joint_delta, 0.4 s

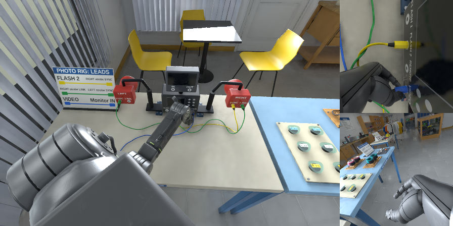R joints -54 43 29 136 24 -39 103, 362 -362 180, 57 53 -63, 56 -81 -17, 16, tips 12 20 105, 13 60 105, 5 37 62, -8 33 56, -18 33 49. L joints 12 10 10 84 10 -63 161, 588 346 54, 95 -4 -32, 31 -17 93, 1, tips 11 -31 104, 14 -52 106, 6 -38 52, -8 -36 47, -18 -35 43. Torso joints 880. Base. Head 44 49. Camera 109 54 687, 47 46 -75, 69 -72 0

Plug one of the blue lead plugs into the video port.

R499500501500501501500499t500500500i500500500m500500500r500500500l499500499 L499499499503499499501505t502509500i500496499m499501508r500502506l500502505 B500500500
